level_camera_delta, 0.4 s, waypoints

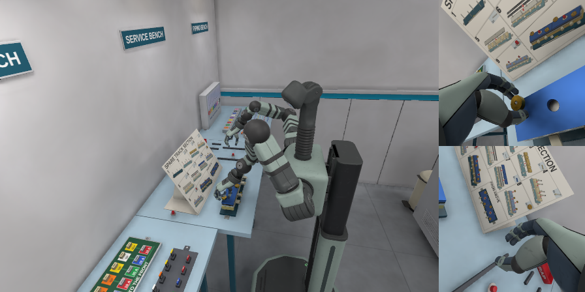R 39 696 1288, 0 100 0, -98 0 -19, 32, tips 13 17 105, 20 61 105, 5 62 105, -8 34 55. L -23 757 876, 1 100 -1, 100 -1 7, 30, tips 13 -18 105, 20 -61 105, 6 -61 106, -9 -34 55. Base. Camera 842, -3 48 88, 100 6 0

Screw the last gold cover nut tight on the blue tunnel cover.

R500500500500500500499t500500500i500500500m500501499r500500500 L499499501500421501488t500495500i500507500m500507500r500500499 B500500500
